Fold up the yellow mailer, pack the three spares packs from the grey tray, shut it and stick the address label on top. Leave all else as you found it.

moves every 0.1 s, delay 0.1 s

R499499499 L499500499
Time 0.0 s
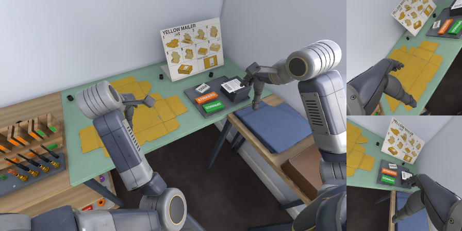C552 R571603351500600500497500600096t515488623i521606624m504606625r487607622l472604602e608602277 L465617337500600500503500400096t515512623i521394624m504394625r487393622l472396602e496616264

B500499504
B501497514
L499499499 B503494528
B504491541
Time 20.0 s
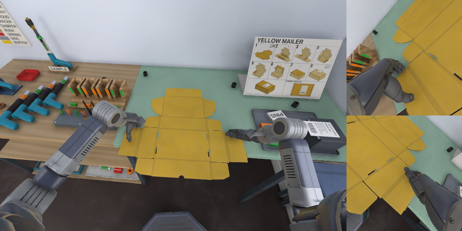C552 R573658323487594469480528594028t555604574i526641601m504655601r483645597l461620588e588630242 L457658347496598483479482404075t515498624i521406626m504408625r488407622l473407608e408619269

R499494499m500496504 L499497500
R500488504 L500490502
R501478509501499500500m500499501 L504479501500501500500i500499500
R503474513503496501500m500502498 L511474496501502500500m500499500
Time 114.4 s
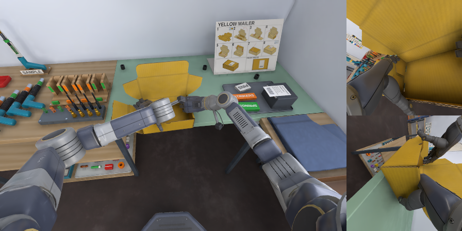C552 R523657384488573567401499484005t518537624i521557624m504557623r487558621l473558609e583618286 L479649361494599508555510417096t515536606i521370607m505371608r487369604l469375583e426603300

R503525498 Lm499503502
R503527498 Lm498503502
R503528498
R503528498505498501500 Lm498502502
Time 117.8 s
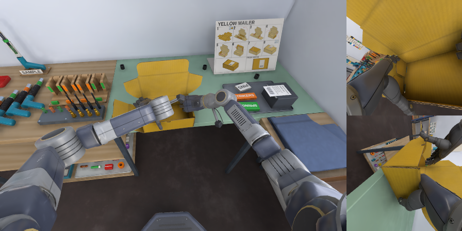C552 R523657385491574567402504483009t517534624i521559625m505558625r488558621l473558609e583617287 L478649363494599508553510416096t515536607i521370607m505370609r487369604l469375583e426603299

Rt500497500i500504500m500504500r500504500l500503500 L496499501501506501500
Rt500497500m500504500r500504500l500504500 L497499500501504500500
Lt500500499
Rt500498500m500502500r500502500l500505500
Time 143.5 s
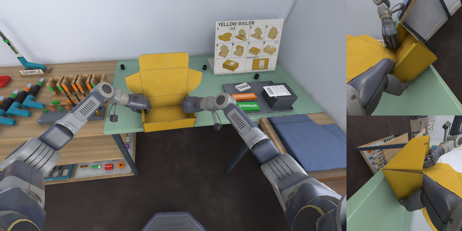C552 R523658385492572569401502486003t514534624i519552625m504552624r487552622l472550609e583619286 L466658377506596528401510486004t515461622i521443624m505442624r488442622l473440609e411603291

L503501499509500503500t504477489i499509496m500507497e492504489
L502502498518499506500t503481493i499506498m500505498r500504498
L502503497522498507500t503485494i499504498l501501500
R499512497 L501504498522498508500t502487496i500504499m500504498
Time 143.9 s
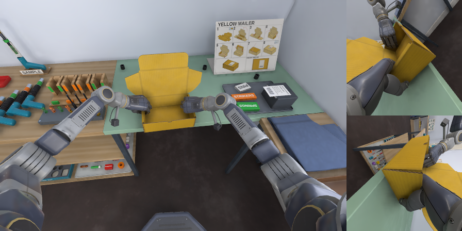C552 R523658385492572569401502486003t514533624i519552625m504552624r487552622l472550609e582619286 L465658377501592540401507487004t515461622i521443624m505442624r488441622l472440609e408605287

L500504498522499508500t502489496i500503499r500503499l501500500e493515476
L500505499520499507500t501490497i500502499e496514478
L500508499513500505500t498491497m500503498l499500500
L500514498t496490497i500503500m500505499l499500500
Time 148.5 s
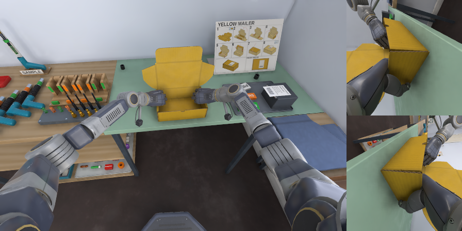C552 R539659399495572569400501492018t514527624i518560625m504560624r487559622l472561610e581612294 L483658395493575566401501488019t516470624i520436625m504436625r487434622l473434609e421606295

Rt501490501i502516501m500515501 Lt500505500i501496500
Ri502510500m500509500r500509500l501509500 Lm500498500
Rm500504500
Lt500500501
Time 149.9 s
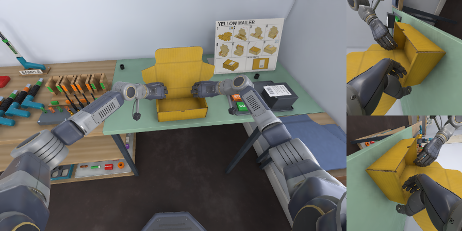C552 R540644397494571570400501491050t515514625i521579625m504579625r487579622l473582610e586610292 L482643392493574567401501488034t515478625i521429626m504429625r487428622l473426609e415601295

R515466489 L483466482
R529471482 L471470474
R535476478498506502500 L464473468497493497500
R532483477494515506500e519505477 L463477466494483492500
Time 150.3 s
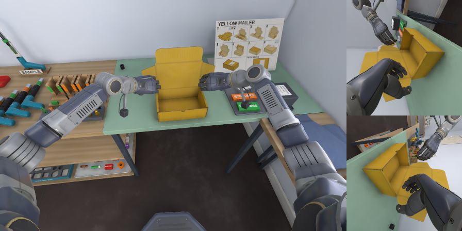C552 R549630391495572570400500492050t515514625i521579625m504579625r487579622l473582610e593607289 L473628383492575566401501486034t515478625i521429626m504429625r487428622l473426609e404596290

R525489478491522509500 L462480467490473488500
R518494482489527510500 L461482468487466485500
R513498484486531511500 L461484469485462484500e490508477
R512499483485535513500 L460484470485460483500e493506482
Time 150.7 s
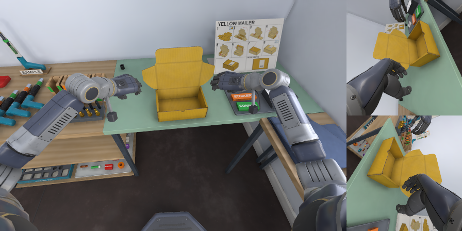C552 R560626383508581558405489528050t515514625i521579625m504579625r487579622l473582610e600611279 L456620369483586548417513446034t515478625i521429626m504429625r487428622l473426609e394599276

R512499483485537514500 L460483469485459483500e494504485
R513499483485537514500 L459483468485460483500e495501488
R513500483485537514500 L459484468485460484500e494498491
R514500483485538514500 L458485469485460484500e494495493
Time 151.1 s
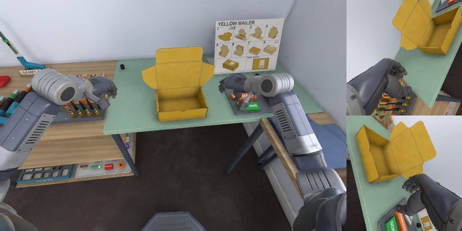C552 R566626374514594531438484577050t515514625i521579625m504579625r487579622l473582610e599615274 L438613354487598517467512406034t515478625i521429626m504429625r487428622l473426609e391601268

R514500483484538514500 L468488476488469487500
R515500483484537514500 L485494488494485493500
R511501487488528511500
R506500494495514505500
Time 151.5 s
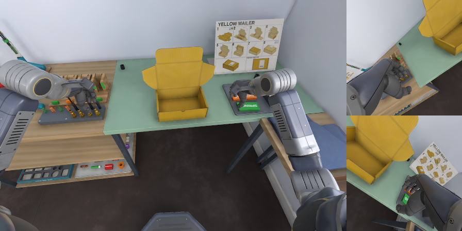C552 R572627366503600504490497599050t515514625i521579625m504579625r487579622l473582610e597616275 L428609346499600501503501400034t515478625i521429626m504429625r487428622l473426609e389600266

hold
hold
hold
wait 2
R500501499
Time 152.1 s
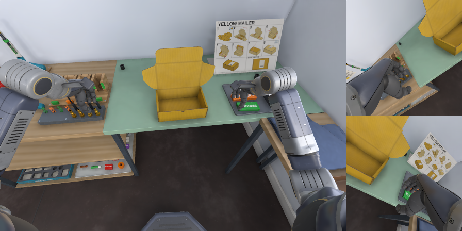C552 R572627365501600501497499600050t515514625i521579625m504579625r487579622l473582610e596616276 L428610346499600501503501400034t515478625i521429626m504429625r487428622l473426609e389600266

hold
R500500499 L500499498
hold
hold
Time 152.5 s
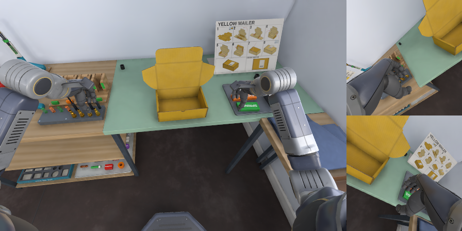C552 R572628365501600501497499600050t515514625i521579625m504579625r487579622l473582610e596616276 L428609346499600501503501400034t515478625i521429626m504429625r487428622l473426609e389600266

hold
B505494502
B513484504
B521473506
R505503503499500501500 B528465508
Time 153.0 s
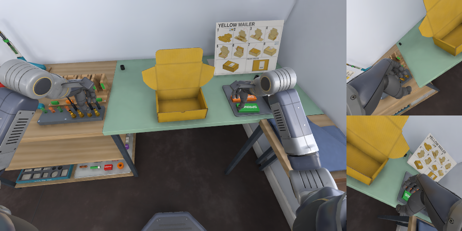C551 R573627366501600502497498600050t515514625i521579625m504579625r487579622l473582610e598616277 L428609346499600501503501400034t515478625i521429626m504429625r487428622l473426609e391600267

B534458510
B537454511
B538454512
B536456511
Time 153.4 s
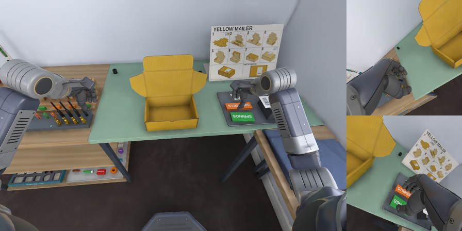C552 R572628366500600501497499600050t515514625i521579625m504579625r487579622l473582610e596616276 L428610346499600501503501400034t515478625i521429626m504429625r487428622l473426609e389600266

L499499498500500500500 B532461510
B525468508
B518478505
B510488503
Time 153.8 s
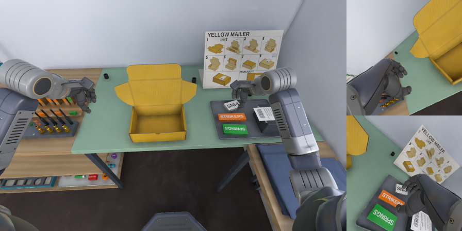C552 R572628365500600501497499600050t515514625i521579625m504579625r487579622l473582610e595616275 L427609345498600500503500400034t515478625i521429626m504429625r487428622l473426609e388600265

hold
hold
hold
hold
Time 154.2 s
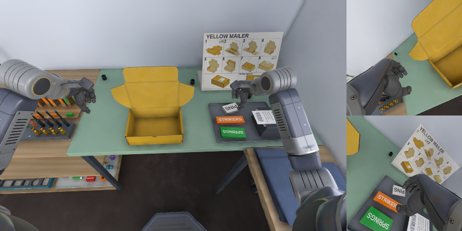C552 R572627365501600501497499600050t515514625i521579625m504579625r487579622l473582610e596616276 L427609345499600501503501400034t515478625i521429626m504429625r487428622l473426609e389600265

hold
hold
hold
hold
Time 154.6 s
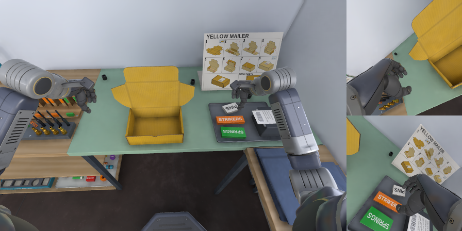C552 R572628365500600501497499600050t515514625i521579625m504579625r487579622l473582610e596616276 L428609346499600501503501400034t515478625i521429626m504429625r487428622l473426609e389600266

R501514499
R502530500499500500500
R503536500
R503532500500500501500
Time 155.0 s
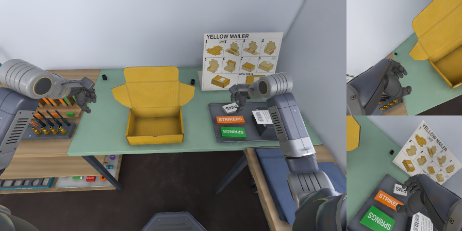C552 R573634366501600500497500600050t515514625i521579625m504579625r487579622l473582610e594619274 L428609346499600501503501400034t515478625i521429626m504429625r487428622l473426609e389600266

R501519500
R501506499500500500500
hold
R500499499
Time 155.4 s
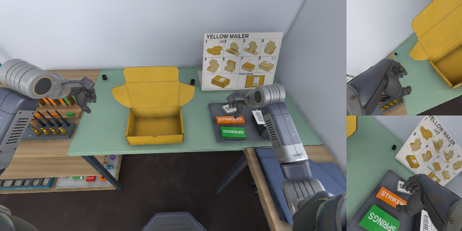C552 R573643366500600500497500600050t515514625i521579625m504579625r487579622l473582610e592622270 L428609346499600501503501400034t515478625i521429626m504429625r487428622l473426609e389600266

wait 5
R501499499
hold
hold
hold
R499510498
R498520498
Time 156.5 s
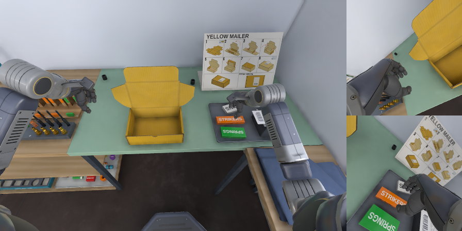C552 R573643366500600500497500600050t515514625i521579625m504579625r487579622l473582610e592622270 L428609346499600501503501400034t515478625i521429626m504429625r487428622l473426609e389600266

R498524498500501500500
R498522498e496505493
R498517498
R500513498
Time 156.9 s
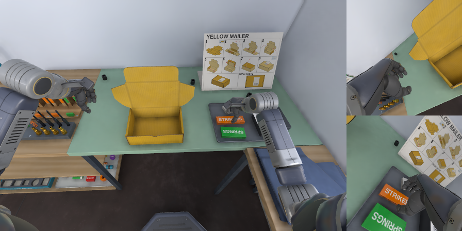C552 R572652365500600499498501600050t515514625i521579625m504579625r487579622l473582610e589625267 L428609346499600501503501400034t515478625i521429626m504429625r487428622l473426609e389600266

R500511499
R500510499
R500506499
hold
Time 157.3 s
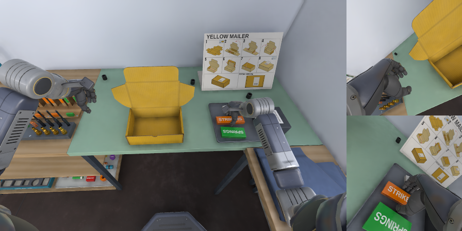C552 R572658365500600499498501600050t515514625i521579625m504579625r487579622l473582610e588626265 L428609346499600501503501400034t515478625i521429626m504429625r487428622l473426609e389600266

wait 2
Rt500507499i500495500m500495500r500495500l500497500
hold
Rt500506500i500495500m500495500r500494499
Rt500504500i500496500m500495500r500494499l500497500
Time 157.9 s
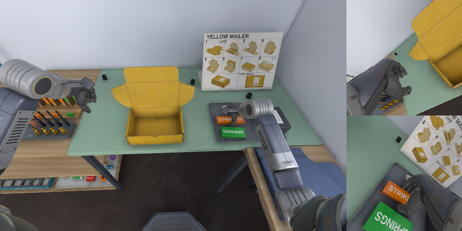C552 R572658365500600499498501600041t515519624i521576625m504576625r487576622l473579610e587627265 L428609346499600501503501400034t515478625i521429626m504429625r487428622l473426609e389600266

Ri500496500m500495500r500494500
Rt500499500i500499500m501500500r500501500l500497500
Rt500506499i500499500m500500499r500499500l499493500
Rt501512498i500497499m500499499
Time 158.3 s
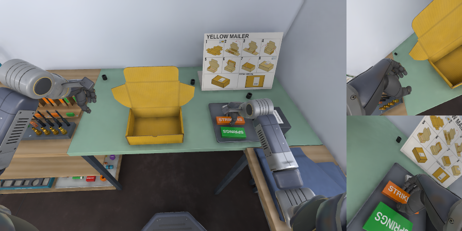C552 R572658365500600499498501600038t515519625i521572625m504572626r487572622l473576610e588627265 L428609346499600501503501400034t515478625i521429626m504429625r487428622l473426609e389600266

Rt501516497i500494499m500496499
Rt501514497r501497499
Rt500513497i500492499m500495499
hold
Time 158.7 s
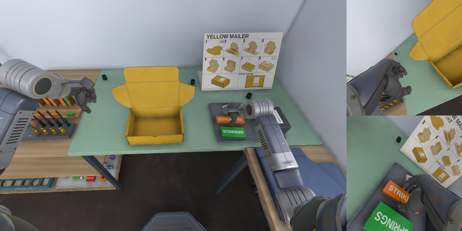C552 R572658365500600499498501600035t516523624i521573625m504573625r487572622l472570610e587627265 L428609346499600501503501400034t515478625i521429626m504429625r487428622l473426609e389600266

hold
Rr500498500
R500493499
R500483499
R500471500
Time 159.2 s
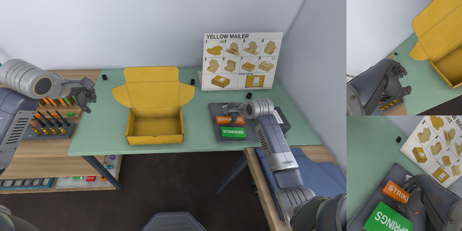C552 R572658365500600499498501600035t516522624i521572625m504572625r488572622l472570610e588626265 L428609346499600501503501400034t515478625i521429626m504429625r487428622l473426609e389600266

R500459500
R495455497
R484458494e509487517
R466469490e501492515
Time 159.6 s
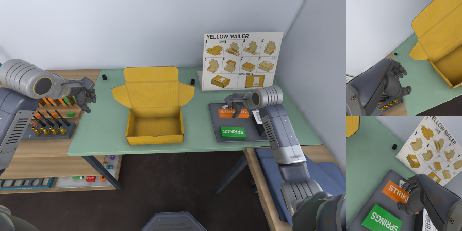C552 R571642365500600500498500600035t516522624i521572625m504572625r488572622l472570610e591623270 L428609346499600501503501400034t515478625i521429626m504429625r487428622l473426609e389600266

R446483484e490499514
R435492482e483502515
R431496483500499500500e480501519
R431497486e477497524
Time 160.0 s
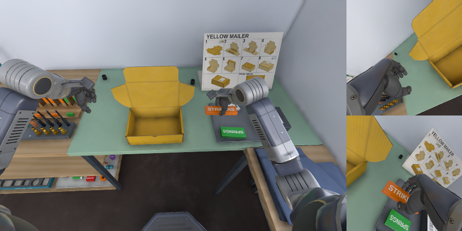C552 R550633359500600500498500600035t516522624i521572625m504572625r488572622l472570610e588621277 L428609346499600501503501400034t515478625i521429626m504429625r487428622l473426609e389600266

R433498490t499513497r500497499e474493528
R434498494e470490531
R434499496500499501500e466488531
R433499497e462485530
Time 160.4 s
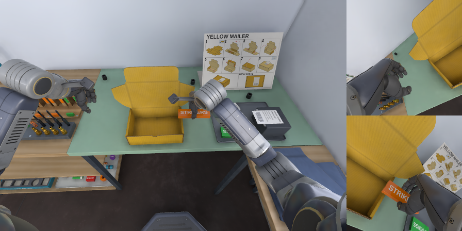C552 R520632355500600500497500600035t515522624i521572625m504572625r487572621l472570610e577619288 L428609346499600501503501400034t515478625i521429626m504429625r487428622l473426609e389600266

R433498497
R441502497
R453510497
R471511498
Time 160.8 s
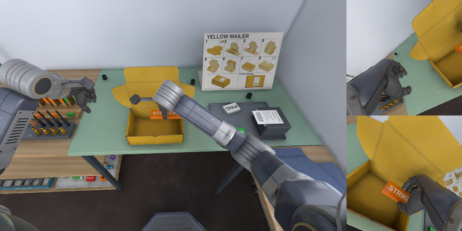C552 R492633355500600499496501600035t515522624i521572625m504572625r487572621l472570610e560613299 L428609346499600501503501400034t515478625i521429626m504429625r487428622l473426609e389600266

R489505499 L502499499
hold
hold
hold
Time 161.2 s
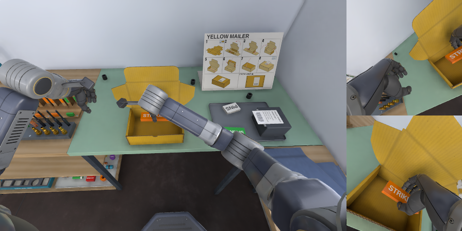C552 R484636355500600499496501600035t515522624i521572625m504572625r487571621l472570610e554612300 L428609346499600501503501400034t515478625i521429626m504429625r487428622l473426609e389600266

hold
R501515498
R501530498t498514497m501496499r500498500e504509492
R502536498
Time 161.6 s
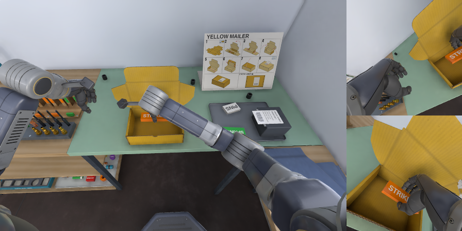C552 R484639355499600500496500600035t515522624i521572625m504572625r487572621l472570610e554613299 L428610346499600501503501400034t515478625i521429626m504429625r487428622l473426609e389600266

R501534499
R500530498
R501522499
R501515499
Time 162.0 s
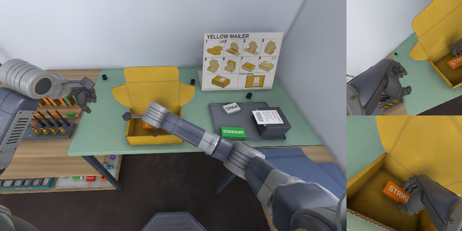C552 R484654354499600499496501600035t514522624i521572625m505572625r487572622l472570610e556618295 L428609346499600501503501400034t515478625i521429626m504429625r487428622l473426609e389600266

R501509499
R501504499
hold
Rt500514497
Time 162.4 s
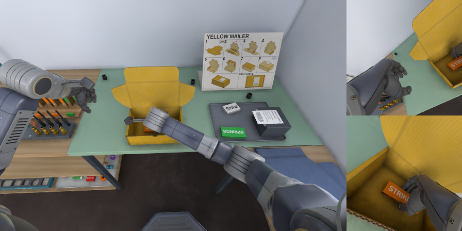C552 R484659354499600500496500600035t514522624i521572625m505572625r487572622l472570610e556619293 L428609346499600501503501400034t515478625i521429626m504429625r487428622l473426609e389600266

hold
Rt500510498i500495499m500497499
Rt500503500i500498500m500499500r500499500
Rt500499500i500501500m500501500r500501500l500501500
Rt500498500i500502500m500502500r500503500l500503500
Rt500497500i500504500m500504500r500504500l500504500
Rt500496500i500504500m500505500r500505500l500505500
Rt500490500i500510500m500510500r500510500l500514500
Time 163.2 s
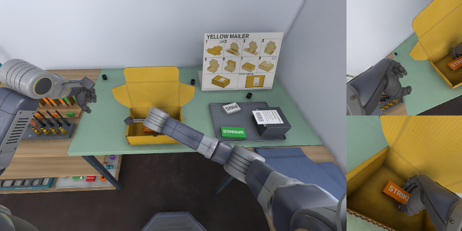C552 R484659354499600499496501600040t514519624i521575625m505575625r487575622l472573610e556619293 L428610346499600501503501400034t515478625i521429626m504429625r487428622l473426609e389600266

Rt501491500
Rt501494500
hold
hold
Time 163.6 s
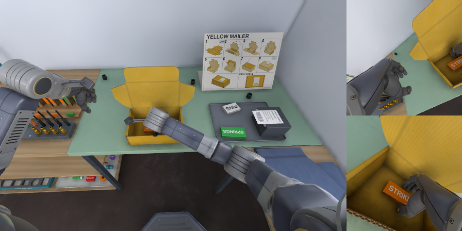C552 R484659354499600499496500600060t515510624i521584625m504584625r487585622l472587610e556619293 L428609346499600501503501400034t515478625i521429626m504429625r487428622l473426609e389600266

hold
R501496499
R501479499
R501460499e499486514
R502453499
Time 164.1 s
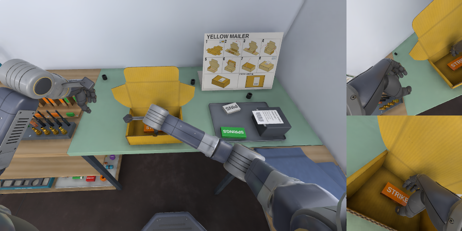C552 R484653354499600500496500600060t515509624i521584625m504585625r487585622l472587610e556619294 L428610346499600501503501400034t515478625i521429626m504429625r487428622l473426609e389600266

R506455499500500499500
R520465497
R538476495500501500500
R556487492500502500500e537511485
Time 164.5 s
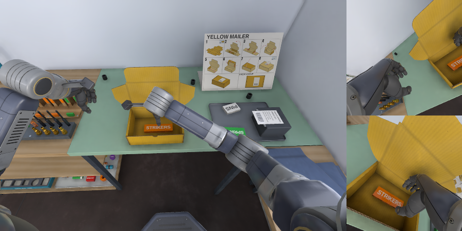C552 R490636353500600500496500600060t515509624i521584625m504585625r487585622l472587610e557614299 L428610346499600501503501400034t515478625i521429626m504429625r487428622l473426609e390600266

R567495490499502500500e543515476
R570498490499502500500e541517468
R569498491e535517463
R569499492500502500500e530514461
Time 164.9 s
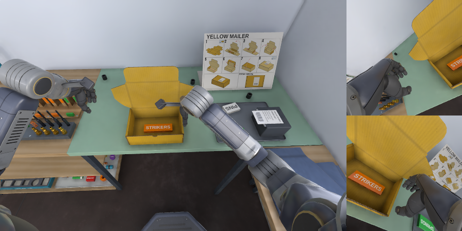C552 R518633350499600500499500600060t515509624i521584625m504585625r487585622l472587610e574620288 L428609346499600501503501400034t515478625i521429626m504429625r487428622l473426609e389600266

R569499494e525512462
R570500496500502499500e520509465
R570501498500503499500e517506468
R568503501500503500500e513503472
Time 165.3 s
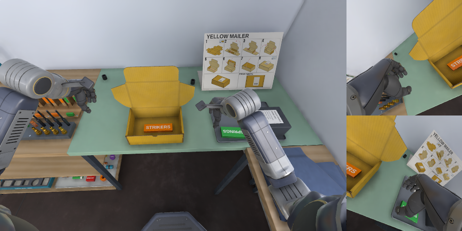C552 R548633347500600500502500600060t515509624i521584625m504585625r487585622l472587610e585626271 L428609346499600501503501400034t515478625i521429626m504429625r487428622l473426609e389600266

R561507502499503500500e509502477
R541519501e499506479
R520529500500501499500e491510480
R506521499
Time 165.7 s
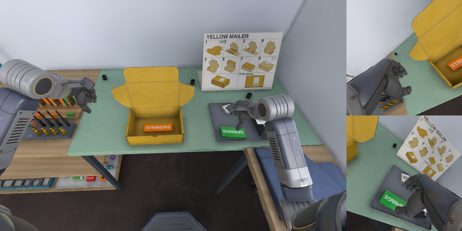C552 R570639348499600499506501600060t515509624i521584625m504585625r487585622l472587610e588628259 L428610346499600501503501400034t515478625i521429626m504429625r487428622l473426609e389600266

hold
hold
hold
R500511499500501500500
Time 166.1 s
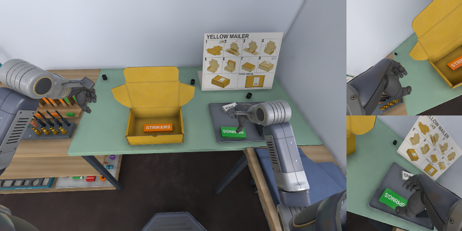C552 R571643348500600499506501600060t515509624i521584625m504585625r487585622l472587610e586630256 L428609346499600501503501400034t515478625i521429626m504429625r487428622l473426609e389600266

R500521499
R499524498500501500500
R500521498
R500517498501501500500
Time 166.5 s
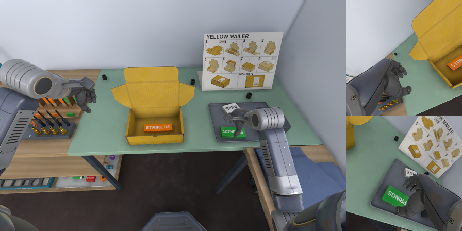C552 R571651348500600499507501600060t515509624i521584625m504585625r487585622l472587610e582632253 L428609346499600501503501400034t515478625i521429626m504429625r487428622l473426609e389600266

R500513499
R500511499
R500510499
R500506499
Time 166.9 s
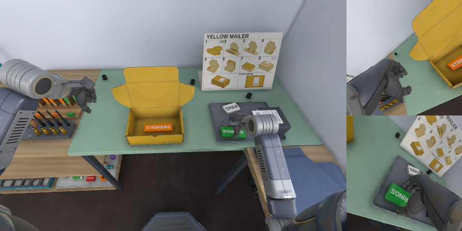C552 R571657348500600500508500600060t515509624i521584625m504585625r487585622l472587610e577634250 L428609346499600501503501400034t515478625i521429626m504429625r487428622l473426609e389600266

hold
hold
Rt500506500i500496500m500496500r500496500l500497500
Ri500495500m500495500r500495500l500496500
Rt500506500i500495500m500495500r500495500
